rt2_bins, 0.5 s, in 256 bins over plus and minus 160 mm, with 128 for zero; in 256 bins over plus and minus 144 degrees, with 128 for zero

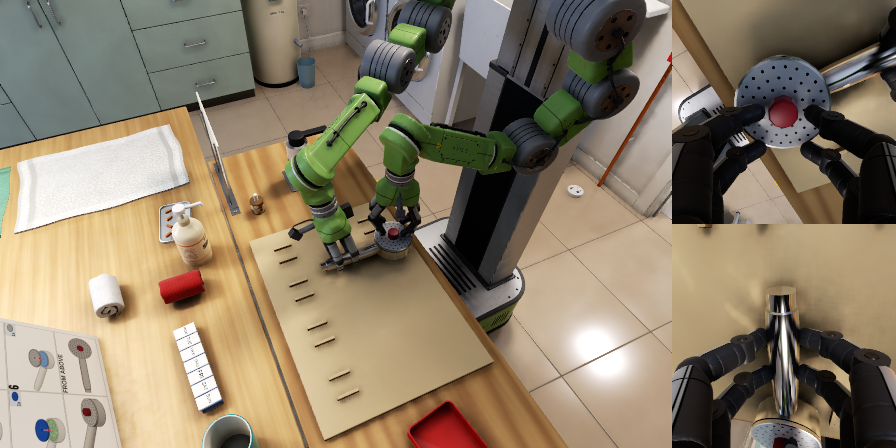R 534 142 31, -18 21 -96, -7 -98 -20, 21, tips 19 -19 146, 18 18 146, -18 18 146, -18 -17 146. L 401 136 64, 0 0 -100, 87 -50 0, 32, tips 19 24 146, 18 -24 147, -18 -24 147, -18 24 146. Camera 808 674 825, -29 -60 -75, -89 45 -2

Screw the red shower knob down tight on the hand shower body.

0 128 128 128 128 128 128 242 128 128 128 128 128 128 128 128 128 128 128 128 142 129 128 128 128 182 190 128 128 128 128 128 128 128 128 128 128 128 128
